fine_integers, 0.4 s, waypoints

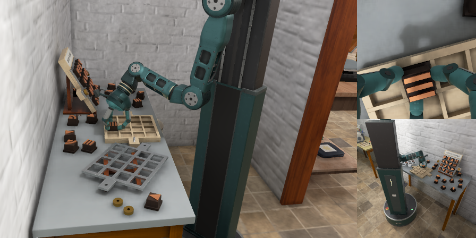R 220 -349 41, 8 -22 -97, -99 -10 -6, 38, tips 0 -28 152, 24 14 152, -23 14 151. Base. Camera 1059 562 637, -75 -52 -41, -60 79 9
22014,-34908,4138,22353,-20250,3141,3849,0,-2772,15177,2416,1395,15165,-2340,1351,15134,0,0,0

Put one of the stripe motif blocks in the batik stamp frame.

21873,-34943,4413,22491,-20178,3223,4274,0,-3059,15172,2602,1544,15151,-2598,1485,15125,29,0,1
